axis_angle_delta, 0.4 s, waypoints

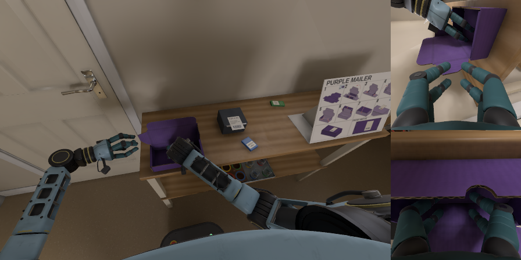R 469 -16 827, 51 -1 -86, 1 100 0, 49, tips 18 -33 131, 19 32 130, -19 33 131, -19 -33 131. L 491 171 909, 30 -92 -23, 0 25 -97, 18, tips 19 17 131, 19 -17 131, -19 -17 131, -19 17 131. Base. Head -12 53. Camera 123 -13 1425, 59 -12 -80, -20 -98 0

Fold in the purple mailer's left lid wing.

right position: 0.0 -0.1 -0.7; rotation: -0.90 0.14 0.41 0.2; gripper: 5.1; thumb: 0.1 0.1 0.1; index: 0.0 0.3 0.2; middle: 0.0 0.0 0.0; ring: 0.0 0.0 0.0
left position: 0.1 -0.1 -0.1; rotation: 0.03 0.99 -0.11 0.1; gripper: 1.8; thumb: 0.0 0.0 0.0; index: 0.0 0.0 0.0; middle: 0.0 0.0 0.0; ring: 0.0 0.1 0.0
base: 0.0 0.0 0.0
